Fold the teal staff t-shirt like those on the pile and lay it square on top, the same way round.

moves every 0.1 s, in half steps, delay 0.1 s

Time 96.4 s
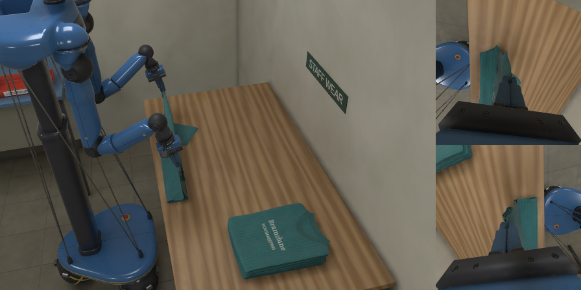C538 R450797602525597506406525478006e365775608 L416797754524597506594475522005e340775713

R530522505498500506500 L528522509498500508500
R528520507498500506500 L528522507500500508500
R528522507498500508500 L528522505500500506500
R528522505498500508500 L528522507498500506500
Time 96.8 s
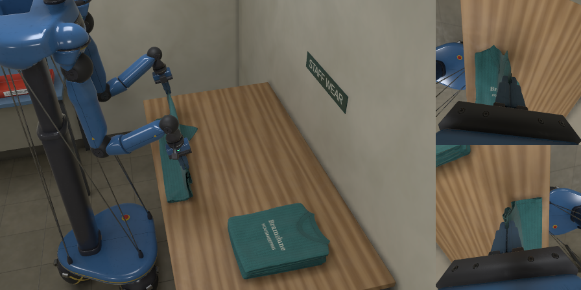C538 R457802604519598505405520478006e372775607 L422802756519598505595481523005e347774716

R528522505498500506500 L528522507498500508500
R528524505498500506500 L526524507498500508500
R526524507498500506500 L526524507500500506500
R526524507500500506500 L528524507500500506500
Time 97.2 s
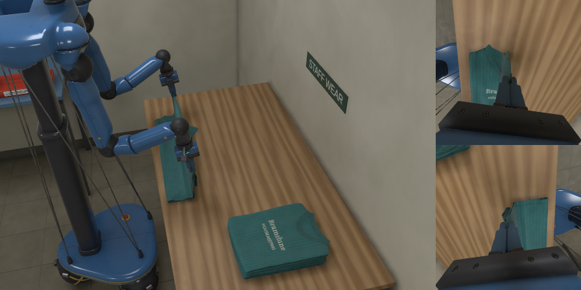C538 R463807605513599503404514477006e380774607 L429807757513599503596487523005e354774720

R526524505500500508500 L526524507498500508500
R528524505498500508500 L526522507498500508500
R526524507498500506500 L526524507500500506500
R526524507498500506500 L526526507500500506500
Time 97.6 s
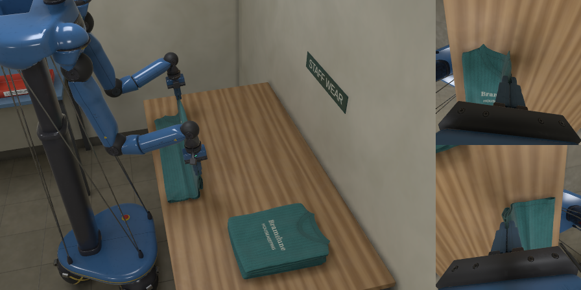C538 R470813607507600502403508477006e387772607 L435813759507600502597492523005e361772723

R526524505498500506500 L526524505498500508500
R524524505498500508500 L526524505498500508500
R524526505498500508500 L524526507500500506500
R526526505498500506500 L524526507500500506500
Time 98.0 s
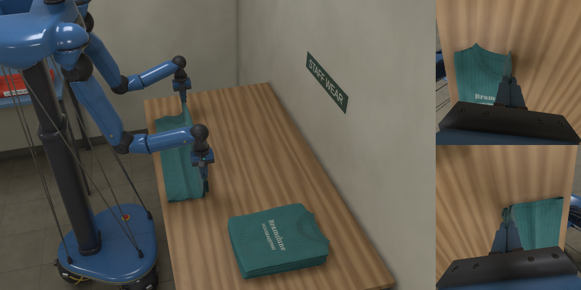C538 R475819608502600501403502477006e395770608 L441819760501600500597498523005e368770726

R524526505498500506500 L524526505498500506500
R524526505500500506500 L524526507498500506500
R524526505500500506500 L524526507498500508500
R524526505498500506500 L524526505500500508500
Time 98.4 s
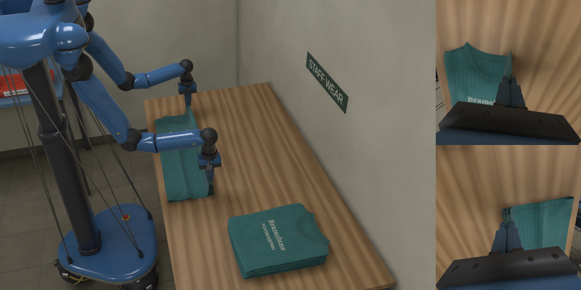C538 R481825609496600500403496477006e403767609 L446825762496600499597504523005e375767729

R524528507498500508500 L522528505500500506500
R522528505498500508500 L522528507500500506500
R522528505498500506500 L522528507498500506500
R520526505498500506500 L522528505498500506500
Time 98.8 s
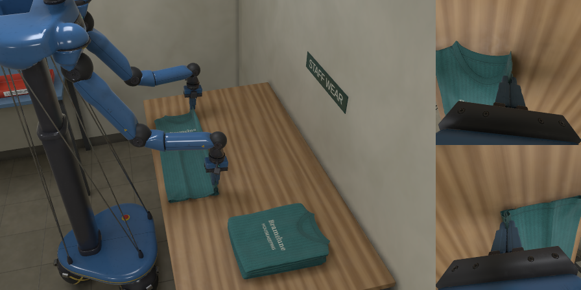C538 R486832611490600498403490477006e413762609 L451832763491600498597510523005e384761732

R520526503498500506500 L520526505500500506500
R518524503500500504500 L518522505500500504500
R516520505500500504500 L514520505500500504500
R512516503 L512516503500500504500
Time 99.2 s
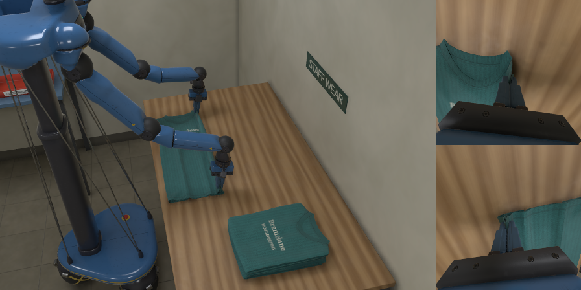C538 R491839612485599497404485477006e425753610 L456839764486599497596515523005e397752737

R510512502498500502500 L510512502
R506510502 L506510502500500502500
R504506502500500502500 L504506502
L502502500
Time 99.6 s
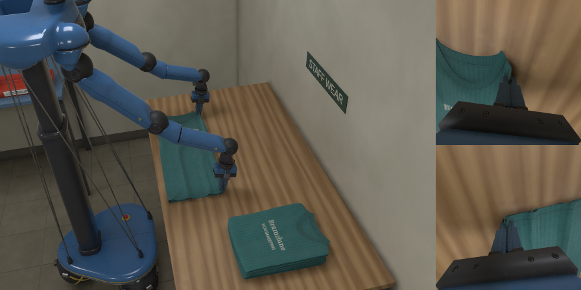C538 R493841612484599496404483477006e431748611 L458841764483599496596517523005e403745739

hold
hold
hold
hold
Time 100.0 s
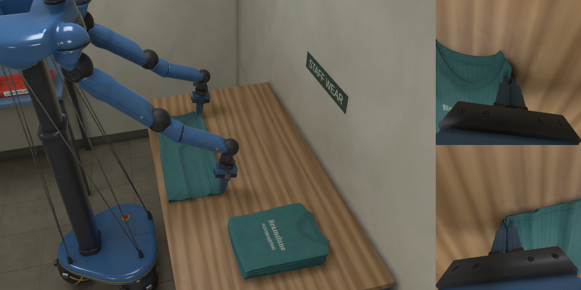C538 R493842612483598497404483477006e433746611 L458842764483599496596517523005e404744740

R500500498500500500527 L500500500500500500528
hold
hold
hold
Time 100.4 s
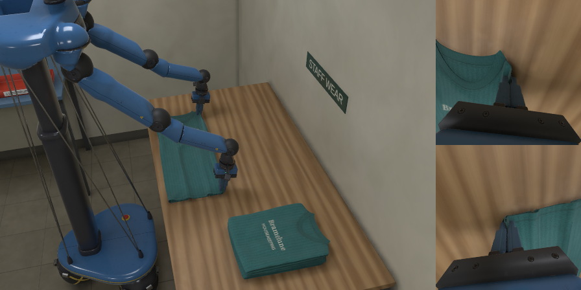C538 R493842612483598497404483478010e433745611 L458842764483599496596517523009e404743740

hold
hold
hold
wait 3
R504498502500500498500 L502498502
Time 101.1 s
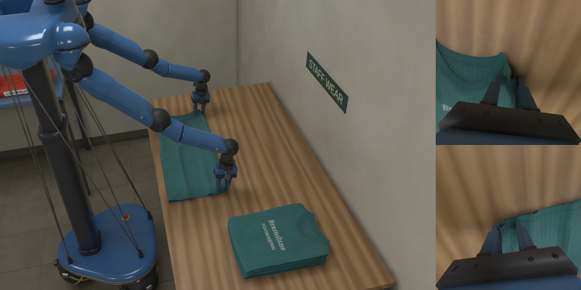C538 R493842612483598497404483477033e433745611 L458842764483599496596517523033e404743740

R510498502500500494500 L508498502500500496500
R516496505501498488500 L518496505500498490500
R522492505503498486500 L522492505503498486500
R524482505505500486500 L524482507505500486500
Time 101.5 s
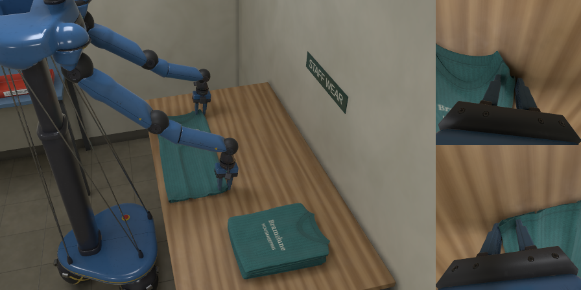C538 R496841613489599497403488477033e431748611 L461841765488599497596512524033e404744740

R524474505503500488500 L522474505503500488500
R514470505502500492500 L516470503502500492500
R508468502502500494500 L508470502502500494500
R502468500500500494500 L502468500500500494500
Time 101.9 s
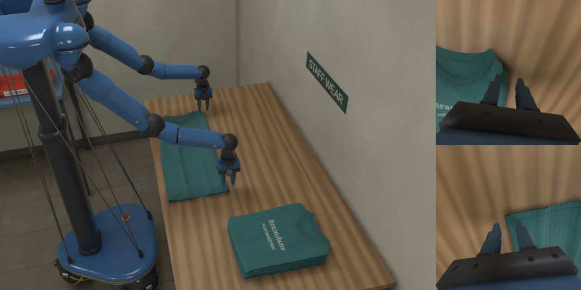C538 R500835614497600499403497477033e426752611 L465835766496600499597504524033e399750737

R498466500500500496500 L498466500500500496500
R494466500500500498500 L494466500500500498500
R492468498502500498500 L492468498500500498500
R490474498 L490472498
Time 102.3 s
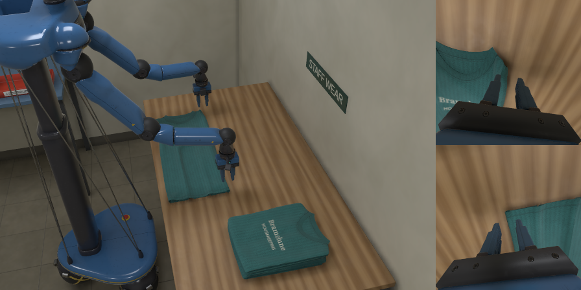C538 R499828614500600499403500476033e421756611 L465828766499600499597501524033e394755736

R490480498 L490480498
R494488498 L494488500
R498494500 L496496500
hold
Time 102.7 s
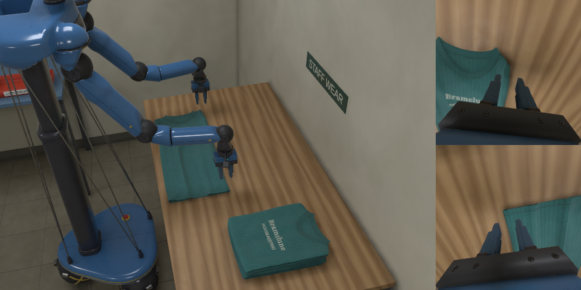C538 R498824613500600500403500476033e418758610 L463824766500600500597501524033e391757734

hold
hold
B499498503
B497493511
B493486524
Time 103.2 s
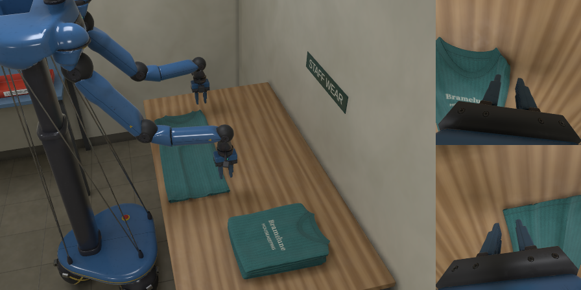C538 R498824614500600500403500476033e418758610 L463824766499600499597501524033e390757734

R498500496500500498500 B490479536
B487472547
B485467556
B483462564
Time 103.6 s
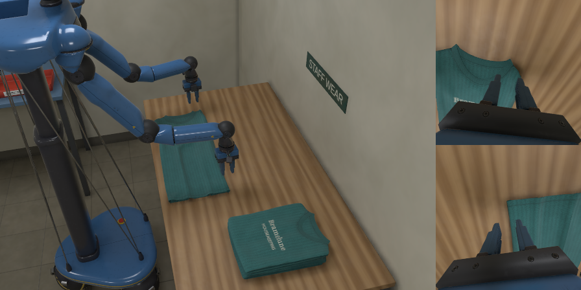C538 R500824622501600500406500466033e420759610 L449825770499600499594501534033e380757730

B482459569
B481457573
B482457574
B482457573
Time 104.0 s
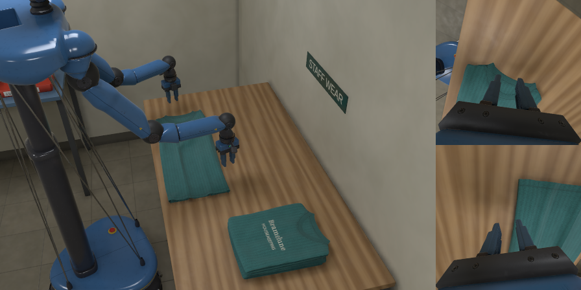C538 R500824638501600500415501447033e425759609 L419824771500600499585501553033e360757719

B482459570
L502500500 B483462565
B485467558
B487472549
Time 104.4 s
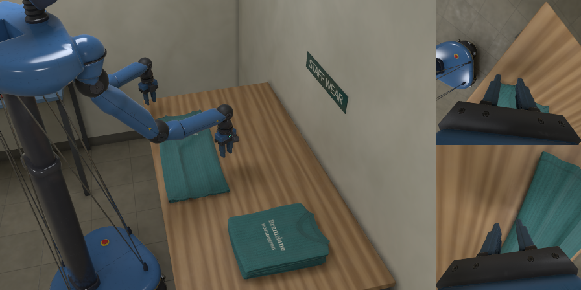C538 R498824654501600500429501430033e431759610 L389824767500600499571501570033e343757703

B490478539
B493484528
B496492515
hold
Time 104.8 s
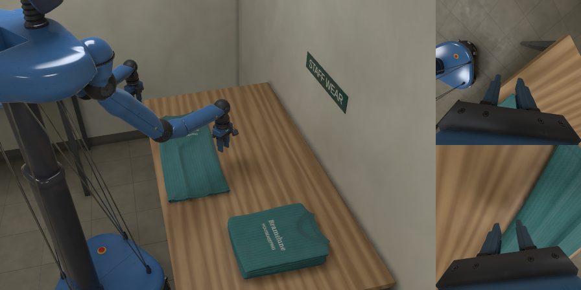C538 R495824663500600501438501421033e434759612 L373824762500600499562501579033e335757693

hold
R498500504500498500540 L504500492500498500540 B500500500
R496500506500496500540 L511498479500496500540
R496500506500492500540 L520496463500492500540
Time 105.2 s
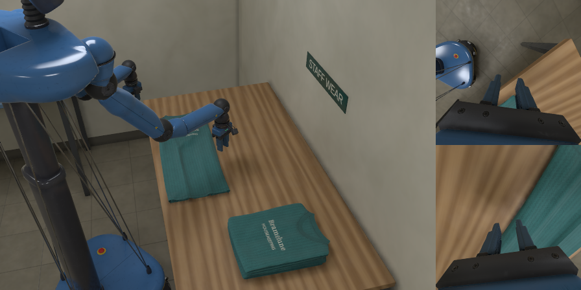C538 R494824665500600500439501421033e434759612 L372824761500600499561501579033e335758691

R494502506500490500540 L528496451500490500540
R492502510500488500538 L533498442500488500540
R489502514500486500500 L537498436500486500530
R489502518500484500500 L541498428500484500500
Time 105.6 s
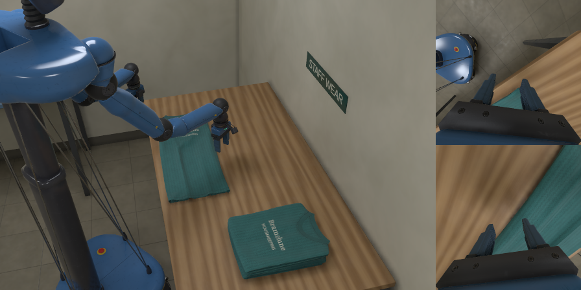C538 R493825666500600500445500416066e433758613 L378824751500600500555500584060e335762684

R487502519500482500500 L546498422500482500500
R487502519500482500500 L546498420498482500500
R489504519500482500500 L546498422498482500500
R489504519500480500500 L544500424500482500500
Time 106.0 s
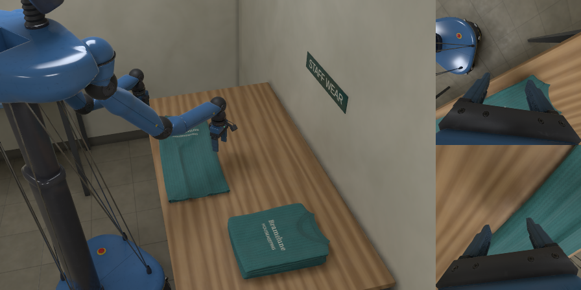C538 R490826671500600500458500409075e433757616 L389823732500600500541500591076e336766672

R487504519500480500500 L541502428500482500500
R485504519500482500500 L539502432498480500500
R487502519500482500500 L539502434500480498500
R487502519500480500500 L537504436500482500500
